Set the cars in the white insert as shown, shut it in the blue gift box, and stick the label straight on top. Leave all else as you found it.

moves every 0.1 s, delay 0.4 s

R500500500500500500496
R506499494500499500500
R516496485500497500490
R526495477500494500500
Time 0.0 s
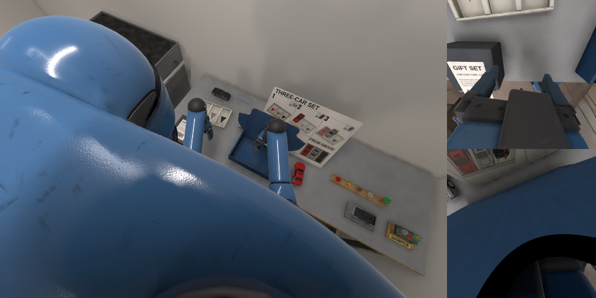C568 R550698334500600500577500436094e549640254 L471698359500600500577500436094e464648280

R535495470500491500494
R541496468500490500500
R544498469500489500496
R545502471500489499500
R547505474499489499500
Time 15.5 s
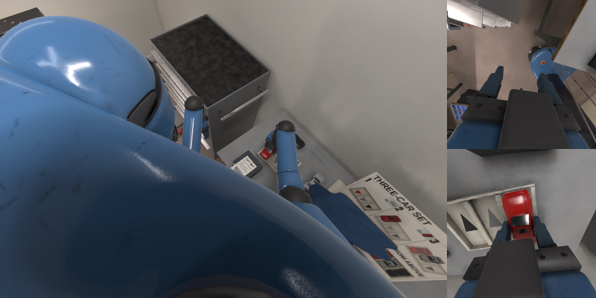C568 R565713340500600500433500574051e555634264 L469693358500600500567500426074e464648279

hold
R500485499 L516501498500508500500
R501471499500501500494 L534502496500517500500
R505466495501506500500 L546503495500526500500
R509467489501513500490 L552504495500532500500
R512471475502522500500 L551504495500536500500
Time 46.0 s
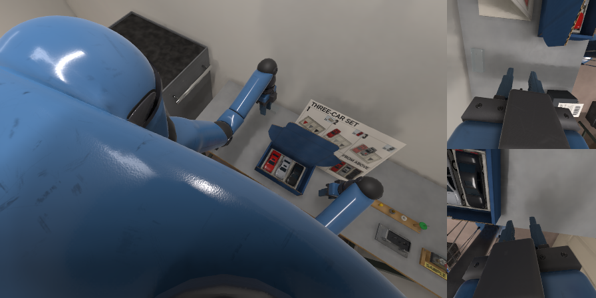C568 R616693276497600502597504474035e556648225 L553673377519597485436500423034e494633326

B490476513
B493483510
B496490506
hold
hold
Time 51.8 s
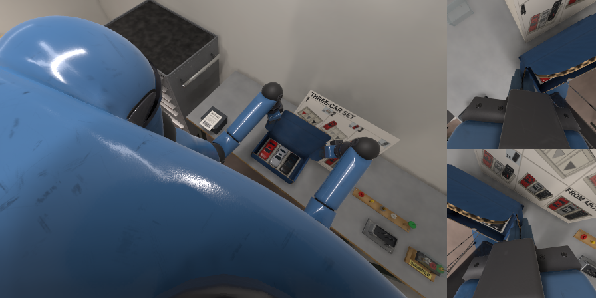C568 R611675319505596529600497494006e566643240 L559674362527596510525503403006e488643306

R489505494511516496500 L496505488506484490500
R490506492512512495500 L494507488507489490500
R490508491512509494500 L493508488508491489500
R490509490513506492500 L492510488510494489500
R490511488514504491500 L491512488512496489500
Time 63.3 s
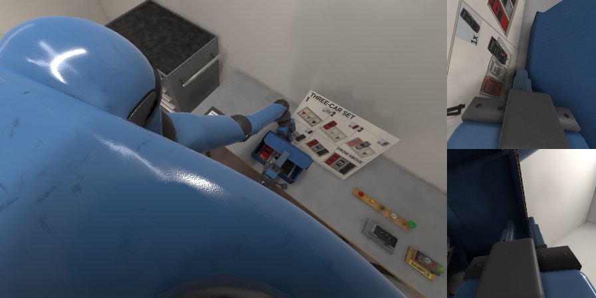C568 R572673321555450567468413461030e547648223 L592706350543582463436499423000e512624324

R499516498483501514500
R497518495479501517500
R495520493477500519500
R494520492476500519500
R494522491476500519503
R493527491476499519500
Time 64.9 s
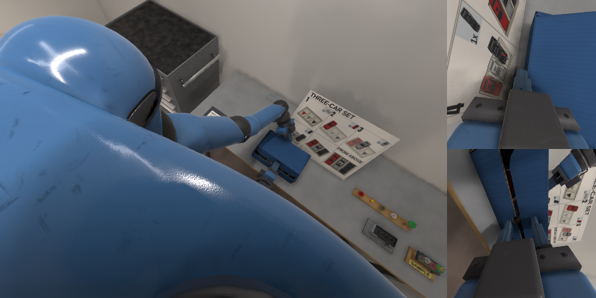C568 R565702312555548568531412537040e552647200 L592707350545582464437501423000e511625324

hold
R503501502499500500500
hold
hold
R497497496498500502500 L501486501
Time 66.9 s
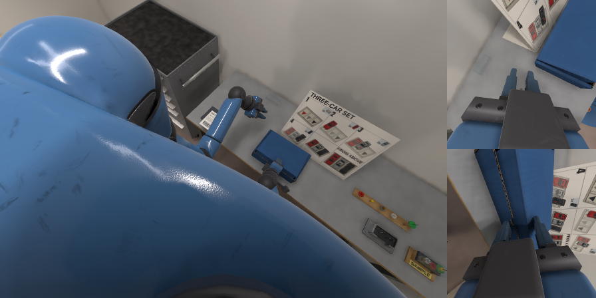C568 R567701315544570556544429555051e549648204 L550680377567573511475536410022e475646302

R500508500 L448489542519478504500
R500500500500500501495 L446484538520478504500
R500487500 L444480534521479504500
R500473499500500500487 L444476530523481505503
R498464498 L444470525524483506500
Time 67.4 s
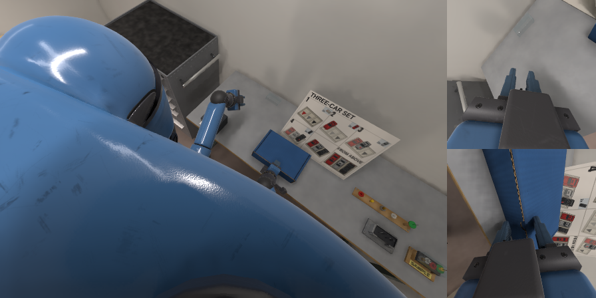C568 R566708314544570556544429555051e549648204 L522678400550567555509559420025e468648293

R498460499498500501475 L444466520526484507505
R506461506492500506500 L445461514528486508500
R515467514486501511477 L446459507528489510500
R523477525483500513500 L445462499528491512500
R527487532485500512500 L448469492526492512500
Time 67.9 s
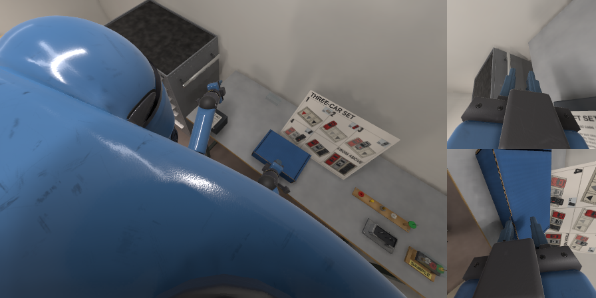C568 R566696314544571555544429555030e549648202 L492665416519539590525587457030e465648286

R521493526491500507500 L468479491518496510500
R511496514496500502500 L490488493510501507500
R506498508 L500492494506504505500
R505498507500500500500 L502493493505505504500
R505499507 L502493494505505504500
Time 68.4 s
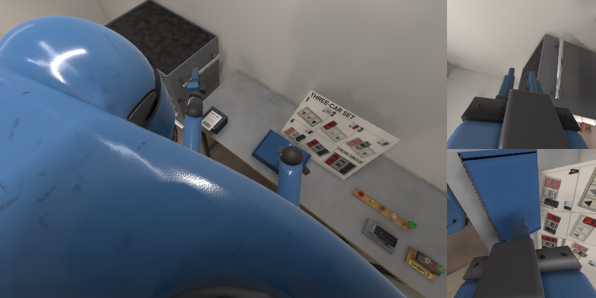C568 R576683325528589536556454569000e549648223 L465647417500494600510599506030e465648278

R505498509500500501500 L502494496505504505500
R505499510 L503495496505503505500
R506499509 L503495495505503504500
R506499508499500500500 L504494495505504504500
R506499509 L505495492506506506500
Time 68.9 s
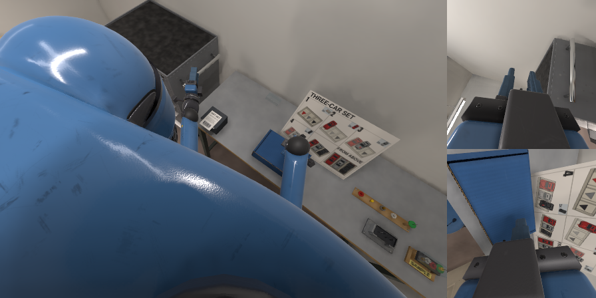C568 R580682330527590534556456571000e551647233 L466643414508482598502598518030e465648277

R508498515 L510504481508513513500
R510498520 L516518469508521519500
R507498514 L516537464501525518500
L513551465493524515500
R500500500 L508557465488521510500
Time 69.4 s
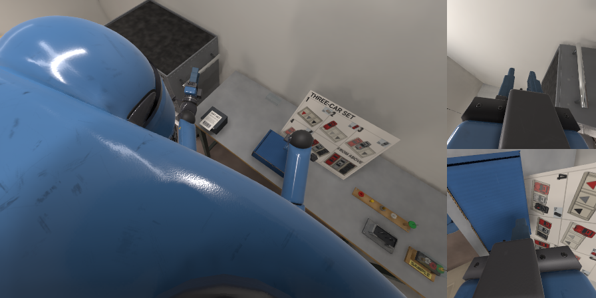C568 R583682335526591533556458571000e552645238 L468640410520473594493596528030e465648276

L502558465485518507500
L497556465483516504500
L493555466481514501500
L489554466480512498500
L487551467480509496500
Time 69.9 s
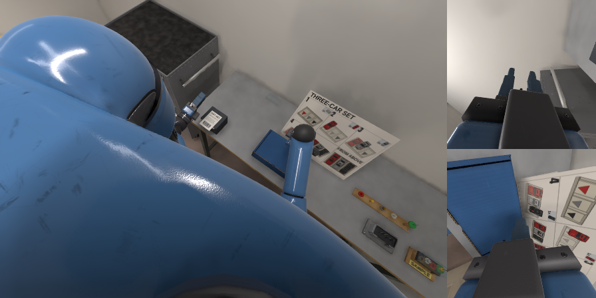C568 R585681340526591533556458571000e554644244 L474664391562490578481594527030e469648274

L487542471482507495500
L488531477485505496500
L493517487491502498500
L497506497
hold
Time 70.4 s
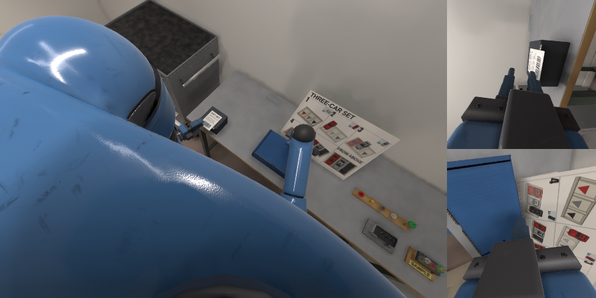C568 R585681340526591533556458571000e554644244 L469693372578513562486599497030e468648279

hold
hold
L500500500
L503500503
L509500510500501500500
L512500515500501500492
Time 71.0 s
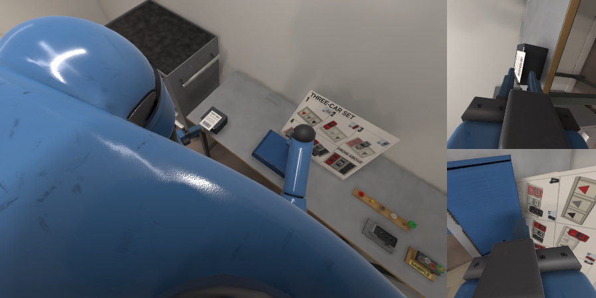C568 R585681340526591533556458571000e554644244 L466700367580517558489598486030e465648283

L512500516
L508500511
L503500505
hold
hold
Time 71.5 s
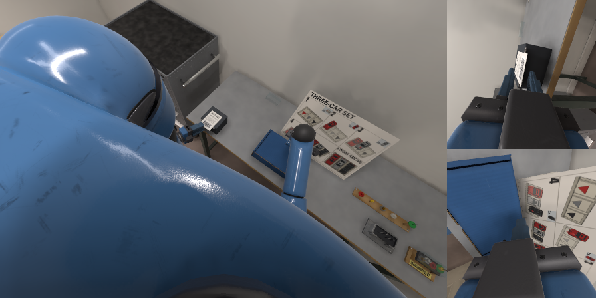C568 R585681340526591533556458571000e554644244 L470700372581517557489598487030e465648284

L500499499500500500478
hold
hold
hold
hold
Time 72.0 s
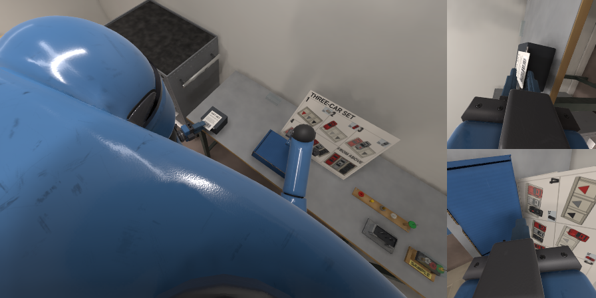C568 R585681340526591533556458571000e554644244 L472700374580517557489598486015e464648285

hold
L500490500
L500480500
L500473500
L503469501
L515471506
L527476512
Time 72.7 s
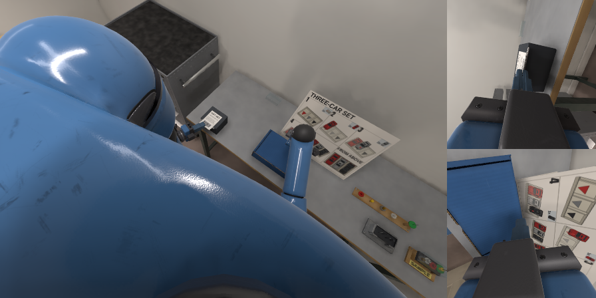C568 R585681340526591533556458571000e554644244 L472698374580517557489598486000e465648284

L536482516
L541486517
L543489514
L544492510
L546495505
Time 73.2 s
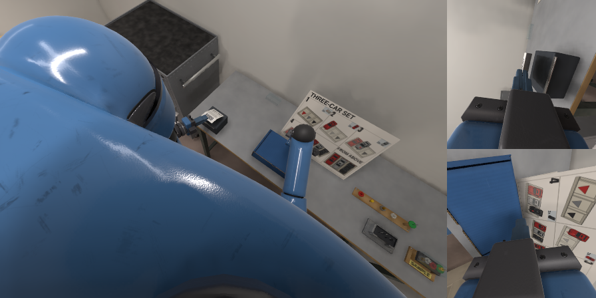C568 R585681340526591533556458571000e554644244 L478684377580517557488598486000e468648277

L547499500
L546503493
L544507487
L542511481500499500500
L539513476
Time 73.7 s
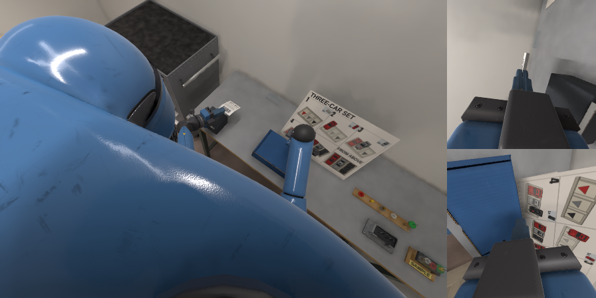C568 R585681340526591533556458571000e554644244 L502678383581517557489598486000e466648273

L536514472
L534514470
L534511468
L533509468
L527507471
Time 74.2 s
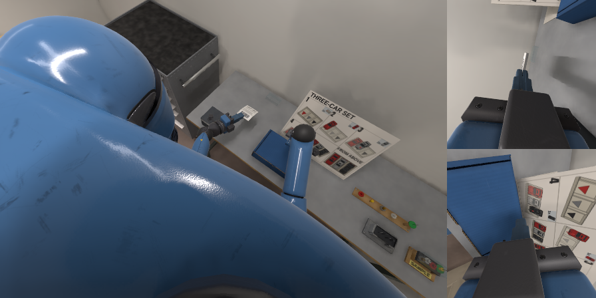C568 R585681340526591533556458571000e554644244 L526682376580517558489598486000e461647268

L521504476501500500500
L518502479
L515502483
L511502486
L510501488
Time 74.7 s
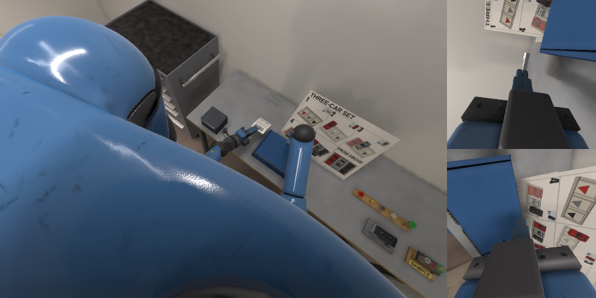C568 R585681340526591533556458571000e554644244 L544687359580517558489598486000e452646267

L509501488
L508500488
L508501488
L509500488
L509500487
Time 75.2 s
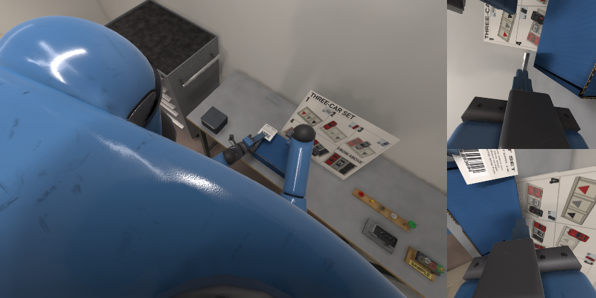C568 R585681340526591533556458571000e554644244 L551688350580516558489599487000e448646270

L510500485
L510501484
L512500482
L517499473
L522500465
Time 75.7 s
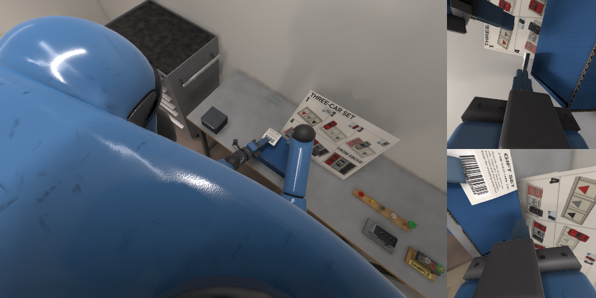C568 R585681340526591533556458571000e554644244 L556689344580516558489599487000e446646273

L521500464499500501500
L517499470
L509499484
hold
hold
